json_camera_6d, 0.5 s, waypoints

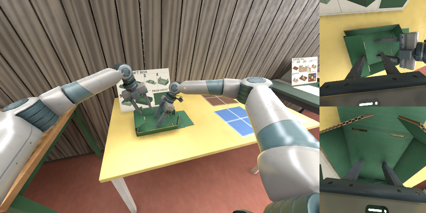R -20 96 718, -45 79 42, 24 56 -79, 70. L -84 25 648, 34 72 61, 91 -41 -1, 59. Base. Head -17 35. Camera 510, 0 -82 -58
{"right": {"position": [-0.020, 0.096, 0.718], "rotation": [0.861, 0.252, 0.442, 0.243, 0.559, -0.793], "gripper": 0.070}, "left": {"position": [-0.084, 0.025, 0.648], "rotation": [-0.241, -0.558, 0.794, 0.911, -0.413, -0.013], "gripper": 0.059}, "base": [0.000, 0.000, 0.000], "head": [-0.304, 0.612]}

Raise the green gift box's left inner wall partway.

{"right": {"position": [-0.020, 0.107, 0.725], "rotation": [0.865, 0.246, 0.437, 0.243, 0.557, -0.794], "gripper": 0.070}, "left": {"position": [-0.138, 0.026, 0.633], "rotation": [-0.246, -0.556, 0.794, 0.927, -0.374, 0.025], "gripper": 0.059}, "base": [0.000, 0.000, 0.000], "head": [-0.304, 0.612]}
